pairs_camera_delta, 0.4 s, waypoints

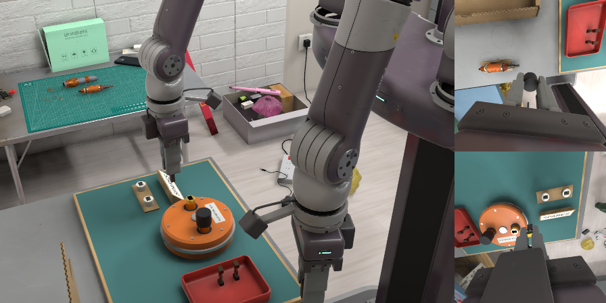R -108 26 1078, 1 83 56, -40 -51 76, 11. L 116 185 776, 1 83 55, -7 -55 83, 27. Base. Camera 755, -1 -83 -56

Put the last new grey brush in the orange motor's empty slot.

R: position x=+35 y=+28 z=-22 rotation rx=-0.4 ry=+0.4 rz=+0.3 grip=-11 | L: position x=+0 y=+0 z=+0 rotation rx=+0.0 ry=+0.0 rz=+0.0 grip=-27
